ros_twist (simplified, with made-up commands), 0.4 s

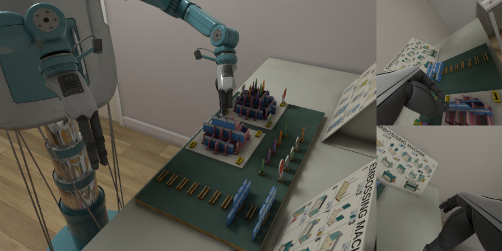R 473 19 330, 0 0 -100, 100 0 0, 96, tips 15 -12 123, 21 106 124, 4 106 125. L 279 454 163, 7 -4 -100, -91 41 -8, 0, tips 16 -36 124, 16 -58 126, 6 -43 73. Base. Camera 1008 -53 710, -73 38 -56, 48 88 -3

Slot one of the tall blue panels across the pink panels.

right_twist: {linear: {x: 0.000, y: 0.000, z: 0.000}, angular: {x: 0.00, y: 0.00, z: 0.00}}
right_gripper: {position: 0.096}
right_thumb: {thumb_x: 0.000, thumb_y: 0.000, thumb_z: 0.000}
right_index: {index_x: 0.000, index_y: 0.000, index_z: 0.000}
right_middle: {middle_x: 0.000, middle_y: 0.000, middle_z: 0.000}
left_twist: {linear: {x: 0.001, y: -0.001, z: -0.006}, angular: {x: 0.01, y: 0.11, z: 1.15}}
left_gripper: {position: 0.000}
left_thumb: {thumb_x: 0.000, thumb_y: 0.000, thumb_z: 0.000}
left_index: {index_x: 0.000, index_y: 0.000, index_z: 0.000}
left_middle: {middle_x: 0.001, middle_y: -0.002, middle_z: 0.003}
cmd_vel: {linear: {x: 0.000, y: 0.000}, angular: {z: 0.000}}
